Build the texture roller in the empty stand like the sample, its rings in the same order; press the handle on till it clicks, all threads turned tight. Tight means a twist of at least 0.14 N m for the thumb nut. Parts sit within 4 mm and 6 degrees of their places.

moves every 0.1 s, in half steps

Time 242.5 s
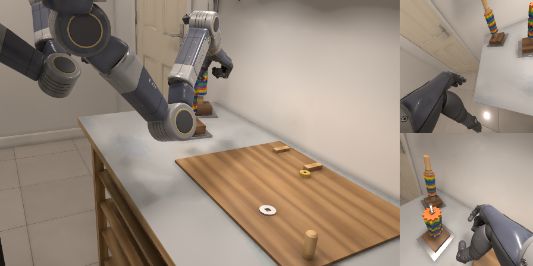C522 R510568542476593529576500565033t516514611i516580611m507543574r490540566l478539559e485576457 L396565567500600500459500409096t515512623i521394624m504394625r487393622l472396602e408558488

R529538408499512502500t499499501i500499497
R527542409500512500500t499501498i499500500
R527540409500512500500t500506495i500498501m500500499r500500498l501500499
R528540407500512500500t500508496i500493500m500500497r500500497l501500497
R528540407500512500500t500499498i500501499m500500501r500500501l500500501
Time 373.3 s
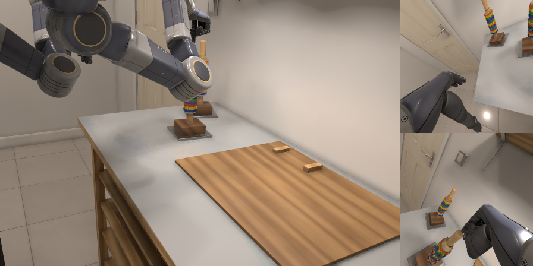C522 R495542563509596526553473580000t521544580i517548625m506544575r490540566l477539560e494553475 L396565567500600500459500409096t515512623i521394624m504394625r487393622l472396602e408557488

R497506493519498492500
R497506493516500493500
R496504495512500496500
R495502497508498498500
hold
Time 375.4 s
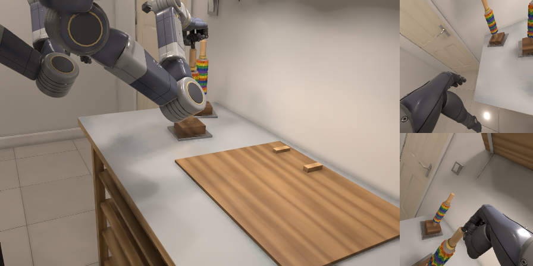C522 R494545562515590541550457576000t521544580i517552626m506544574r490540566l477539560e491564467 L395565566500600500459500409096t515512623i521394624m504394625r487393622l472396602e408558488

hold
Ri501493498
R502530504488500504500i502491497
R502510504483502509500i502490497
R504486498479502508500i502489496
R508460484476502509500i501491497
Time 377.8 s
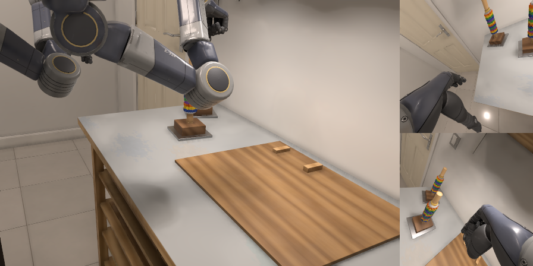C522 R506537525508599511555487583000t521544580i517548625m506544574r490540566l477539560e505551454 L396565567500600500459500409096t515512623i521394624m504394625r487393622l472396602e408557488

Rt497484537i500534504m499512532r500499521l501497512
Rt495456540i501544501m498541546r498523548l499508536
Rt496451525i504537497m499554537r497558549l494539547
Rt497461506i504525495m499544516r498559529l493561529
Rm500525502r500538506l495554504
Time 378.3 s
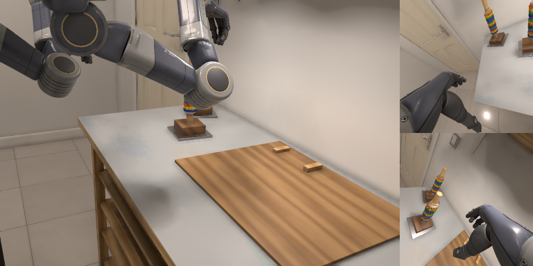C522 R506537525508599511555487583078t516500625i519597627m504589625r487578622l474562607e505551454 L396565567500600500459500409096t515512623i521394624m504394625r487393622l472396602e408557488

Rm500512500r500518498l500524495
Rt500498499m500506500r500510499l501508496
Rl501504498
Rl500503499
hold
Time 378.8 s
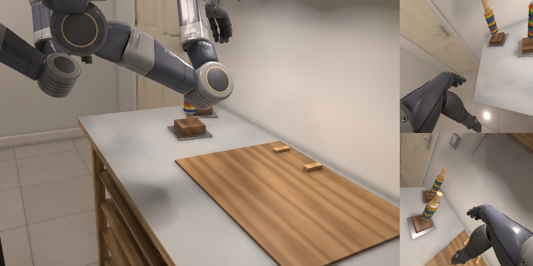C522 R506537525508599511555487583096t515488623i521606624m504606625r487607622l472603603e505551454 L396565567500600500459500409096t515512623i521394624m504394625r487393622l472396602e408557488

Rl500501499
hold
hold
hold
hold
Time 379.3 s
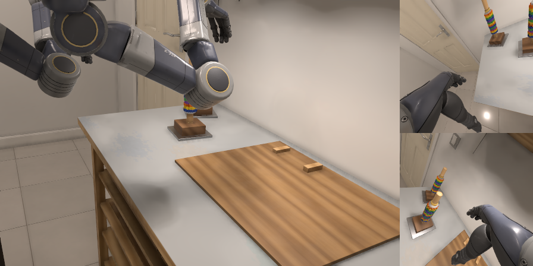C522 R506537525508599511555487583096t515488623i521606624m504606625r487607622l473601604e505551454 L396565567500600500459500409096t515512623i521394624m504394625r487393622l472396602e408557488

hold
hold
hold
hold
hold
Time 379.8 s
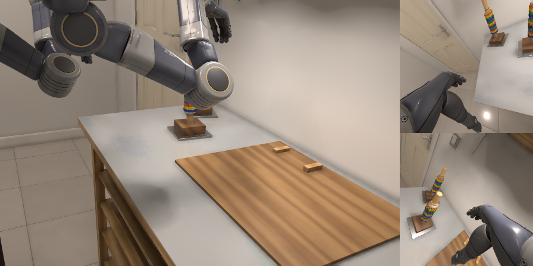C522 R506537525508599511555487583096t515488623i521606624m504606625r487607622l473601604e505551454 L396565567500600500459500409096t515512623i521394624m504394625r487393622l472396602e408557488

hold
hold
hold
hold
hold
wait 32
done
